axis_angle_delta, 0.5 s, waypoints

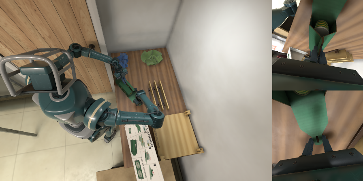R 358 -322 12, 0 0 -100, 94 -35 0, 30. L 430 -128 106, -21 -54 -81, 93 -35 -1, 4. Base. Camera -24 -460 1179, 37 18 -91, 51 -86 4

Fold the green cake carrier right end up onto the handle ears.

right position: 0.4 1.0 3.9; rotation: 0.12 0.98 -0.18 0.2; gripper: 2.4
left position: 0.0 0.0 -0.2; rotation: 0.35 0.11 -0.93 0.5; gripper: 0.0
base: 0.0 0.0 0.0
